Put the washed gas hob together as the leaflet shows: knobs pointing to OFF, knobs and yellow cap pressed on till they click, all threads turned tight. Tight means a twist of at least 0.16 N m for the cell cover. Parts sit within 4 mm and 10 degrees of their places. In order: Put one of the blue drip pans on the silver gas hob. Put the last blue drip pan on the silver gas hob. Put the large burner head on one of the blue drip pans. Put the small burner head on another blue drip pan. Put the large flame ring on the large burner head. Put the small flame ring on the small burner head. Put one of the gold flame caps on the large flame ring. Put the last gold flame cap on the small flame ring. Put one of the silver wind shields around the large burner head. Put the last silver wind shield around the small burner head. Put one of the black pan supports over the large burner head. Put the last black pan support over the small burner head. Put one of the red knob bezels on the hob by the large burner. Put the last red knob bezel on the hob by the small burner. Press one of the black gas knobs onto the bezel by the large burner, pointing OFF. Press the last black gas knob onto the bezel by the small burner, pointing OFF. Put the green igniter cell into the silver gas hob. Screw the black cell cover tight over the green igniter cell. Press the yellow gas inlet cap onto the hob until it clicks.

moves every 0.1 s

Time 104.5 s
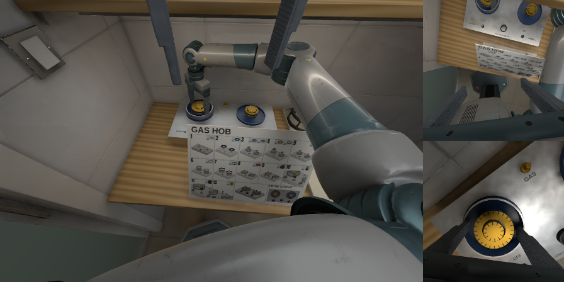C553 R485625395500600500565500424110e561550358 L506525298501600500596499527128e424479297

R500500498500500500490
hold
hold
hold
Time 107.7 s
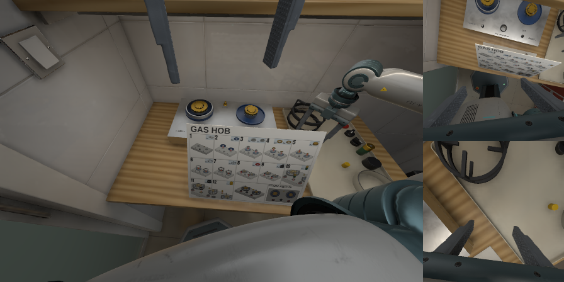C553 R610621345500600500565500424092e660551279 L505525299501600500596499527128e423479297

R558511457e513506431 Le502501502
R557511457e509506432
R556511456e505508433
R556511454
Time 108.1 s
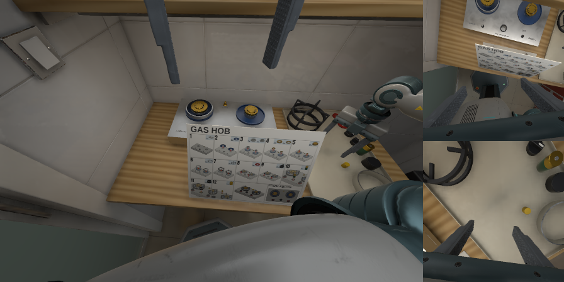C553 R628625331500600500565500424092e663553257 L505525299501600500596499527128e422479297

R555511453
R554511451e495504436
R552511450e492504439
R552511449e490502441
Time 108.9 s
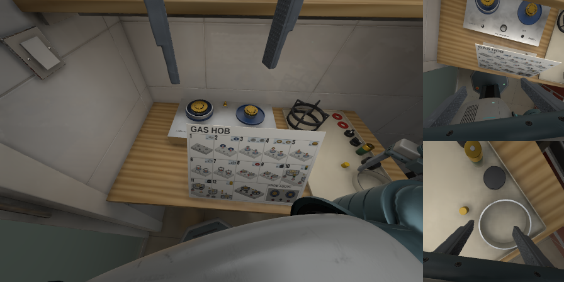C553 R661633301500600500565500424092e658555218 L505525299501600500596499527128e422480298

R519503476
R510501487
hold
hold
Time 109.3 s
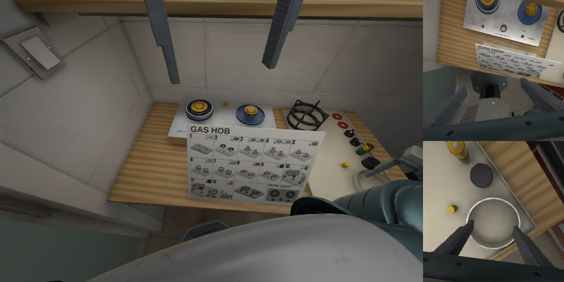C553 R665633297500600500565500424092e656554213 L505525299501600500596499527128e422480298

hold
R499499499
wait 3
R498499500
hold
hold
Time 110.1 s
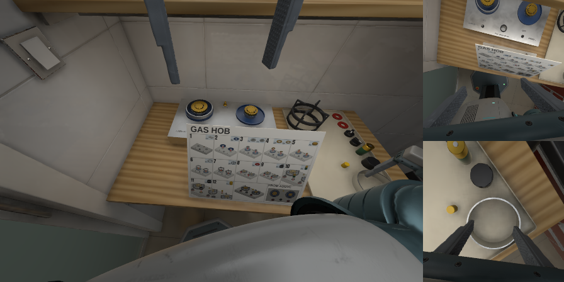C553 R664633297500600500565500424092e656554213 L505525299501600500596499527128e422480298

hold
R500511499
R500522499e501508504
R500525499e501508503
R500519499e500509501
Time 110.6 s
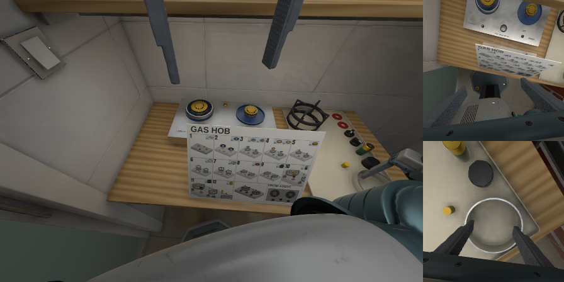C553 R664639297500600500565500424092e657556214 L505525299501600500596499527128e422479298

R499511499e500505500
R499505499500500500520
hold
hold
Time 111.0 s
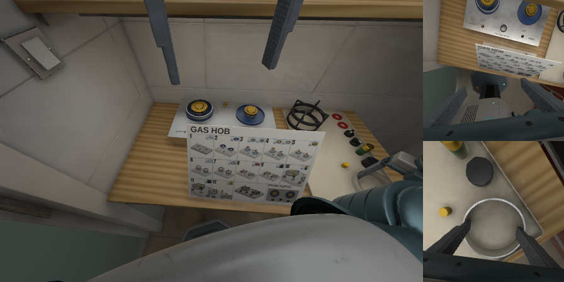C553 R664642297500600500565500424111e657557214 L505525299501600500596499527128e422480298

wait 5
R500500498
hold
hold
R500494498
R499487499
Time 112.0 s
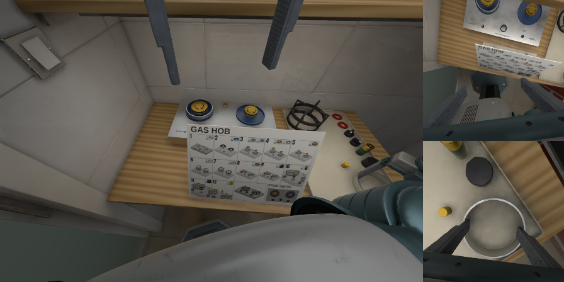C553 R664642297500600500565500424110e657557214 L505525299501600500596499527128e422480298

R494473506
R486463516e505492512
R472465530e509495525
R461472542e513497540
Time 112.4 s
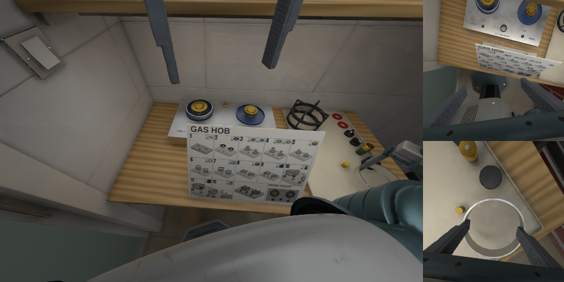C553 R659632303500600500565500424110e658555217 L505525299501600500596499527128e422480298

R452480549e514499552
R447484550e514498556
R445484549e511499561
R443485546
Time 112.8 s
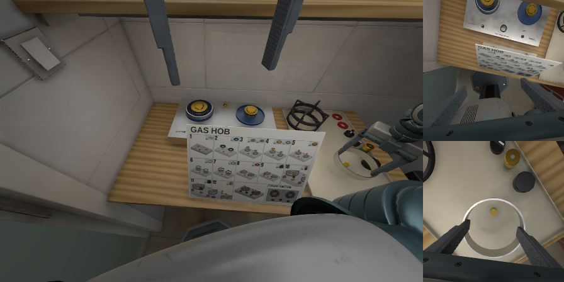C553 R643627319500600499565499424110e662554234 L505526299501600500596499527128e422480298

R441484545501499500500
R441485544
R440485543e499497569
R440485543
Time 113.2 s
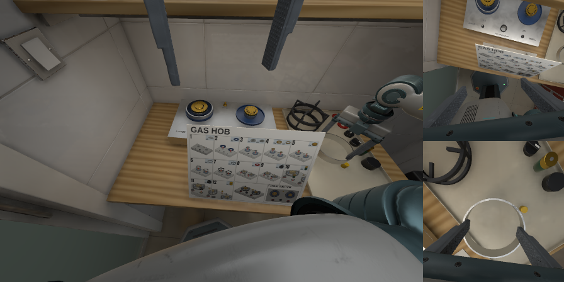C553 R624622333501600500565499424110e664552256 L505525299501600500596499527128e422479298

R439485543
R439485542
R438485542
R438485542
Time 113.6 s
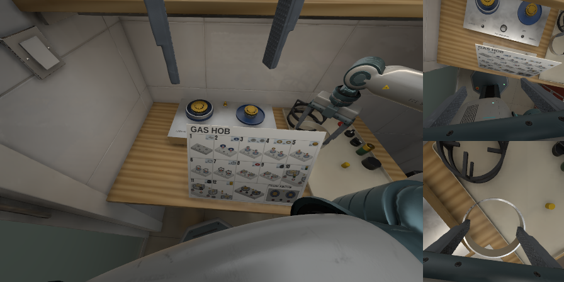C553 R605617347501600500565499424110e660550280 L505525299501600500596499527128e423479297

R439484542
R439484542
R440485542e463489568
R439486543
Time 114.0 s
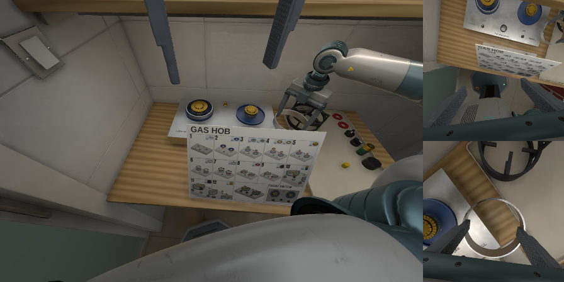C553 R585613361501600499565499424110e650548303 L505525299501600500596499527128e423479297

R440486544
R440487544
R440490545
R441496544
